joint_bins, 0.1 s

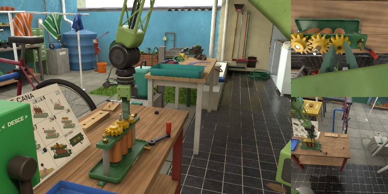R joints -13 44 117 0 19 -26, 747 162 158, 0 0 -100, 63 -78 0, 26. Torso joints 775. Base. Camera 59 793 524, 65 -70 -29, -73 -68 0

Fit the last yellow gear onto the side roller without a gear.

128 128 128 128 128 128 101 128 128 128 128
